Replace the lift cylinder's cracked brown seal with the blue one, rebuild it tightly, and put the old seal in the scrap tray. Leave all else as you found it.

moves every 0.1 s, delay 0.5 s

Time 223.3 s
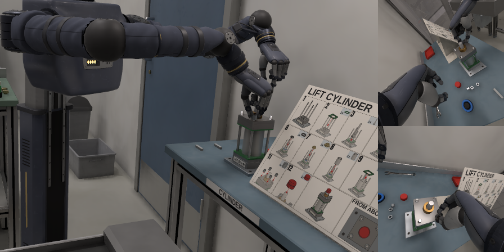C515 R552568535502598520599500488000t516538624i517556625m507544563r490541557l479541552e458524484 L569556588500600500455500589012t515472624i515434626m507457574r490460566l478461559e525536675

hold
hold
R502499497501512501500t497513495i502490496
R502498496503525502500t499505498i501495498
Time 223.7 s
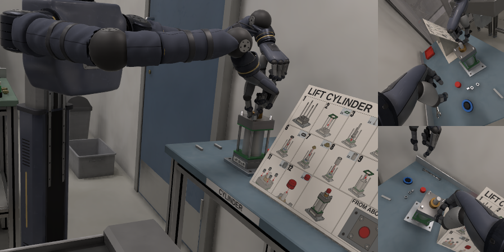C515 R552568535494599510587500549000t518537624i516555625m507545562r490542557l478542551e461528488 L569556588500600500455500589012t515472624i515434626m507457574r490460566l478461559e525536675

R501496496504534501500t501500500i500501500
R501495496505539501500t501499500i499502500
R500496496506543500500t500498500i499503500e494498493
R498499498506545499500t500497500i500503500e499507498
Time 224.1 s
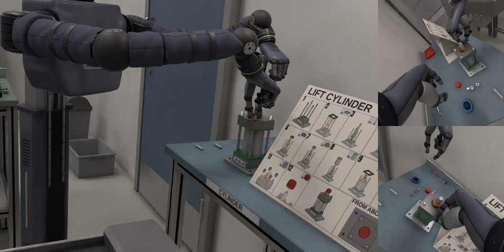C515 R552568535494599509583500556000t518537624i516555624m507545562r490543556l478542551e461528488 L569556588500600500455500589012t515472624i515434626m507457574r490460566l478461559e525536675

R498501499507546498500i500503500
R498501500507548497500t500498500e507495509
R498501501506550496500t498498500i499502500m500499504r500498503l501498502 Le500501500
R498501502504550495500t498498500r500499503l501497503
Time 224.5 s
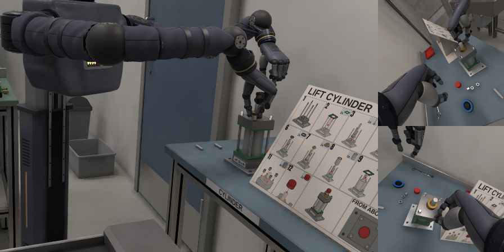C515 R552567534498598518600500507001t519535624i516558625m507545562r490543556l478542551e458525484 L569556588500600500455500589012t515472624i515434626m507457574r490460566l478461559e525536675

R497502503503550494500t497498500i499502500m499499508r500498506l500498505
R497506503503551494500m499500505
R498504503501541495500
R499502502500521498500m500500502r500500502l501500502
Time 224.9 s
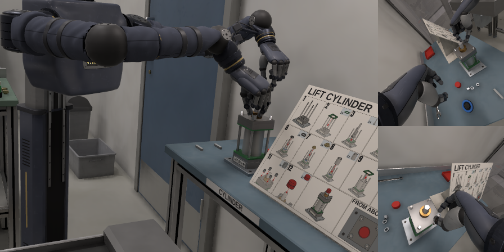C515 R552567534514596524586500448005t518532624i516561625m507545562r490543556l478542551e459525486 L569556588500600500455500589012t515472624i515434626m507457574r490460566l478461559e525536675

Rm500500502r500500502
R498501499500501500500i500500501m500500502r500500502l501500502
Rm500500502r500500502l500500502
Rm500500502
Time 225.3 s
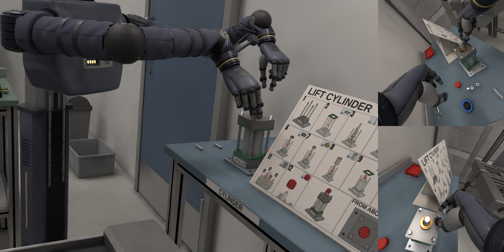C515 R552567534537592511527500404008t516530624i515563625m506544570r490541562l478539556e468526499 L569556588500600500455500589012t515472624i515434626m507457574r490460566l478461559e525536675

Rm500500502
Rt500502500i500495499r500499501
R500499500t500504500i500493499
hold
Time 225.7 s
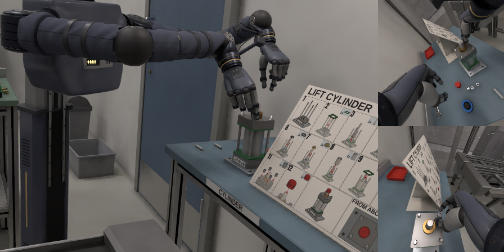C515 R552568534541591504508500400008t515530624i515564625m506544572r490541564l479539558e470527504 L569556588500600500455500589012t515472624i515434626m507457574r490460566l478461559e525536675

Rt500504500i500501500
Rt500504500i500501500
Rt501504499i501494499
Rt501509497i502486496m500500497r500500497l501501498
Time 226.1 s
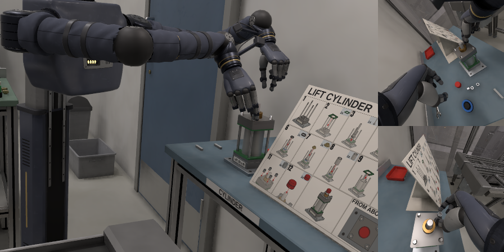C515 R552568534541591503508500400006t515531624i515562625m506543574r490540566l478539559e470527504 L569556588500600500455500589012t515472624i515434626m507457574r490460566l478461559e525536675

Rt501514495i503481493
R500500500500498500500m500500497r500500497l501500497
R500500500499482503500t502516494i503482493m500500497r500500497l501500498e491496483
R501499499499464506500i503483494m500500497r500500497l500500498
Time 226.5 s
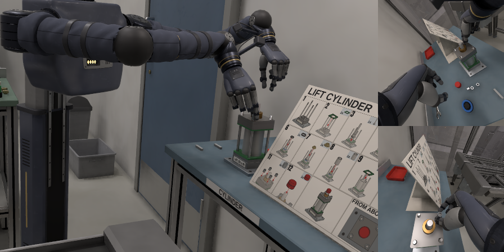C515 R552568534541591504509500400003t515534624i515561625m506544574r490540566l478539559e470527505 L569556588500600500455500589012t515472624i515434626m507457574r490460566l478461559e525536675

R501499498498454507500m500500497r500500497l500500498e478495463 Le500501500
R501499498497450506500t502515495i503482493m500500497r500500497l500500498
R502499499495449505500
R502500500494450504500m500500497r500501497l500501498e484501480 Le500501500
